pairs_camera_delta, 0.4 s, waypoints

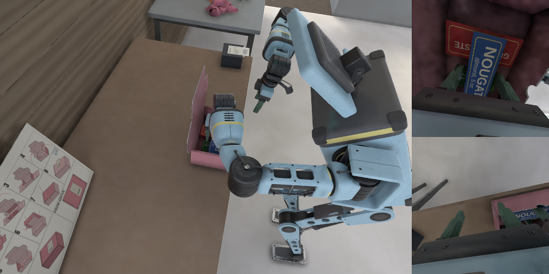R 219 -144 1264, -26 59 76, -19 74 -64, 75. L 49 12 1222, -7 64 77, 98 19 -8, 73. Base. Camera 1762, 6 -64 -77

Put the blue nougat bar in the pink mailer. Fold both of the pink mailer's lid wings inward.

R: position x=-7 y=-4 z=+2 rotation rx=-3.3 ry=+1.1 rz=+2.1 grip=-3 | L: position x=+1 y=-5 z=-6 | base forward=+0 left=+0 turn_left=+0.0
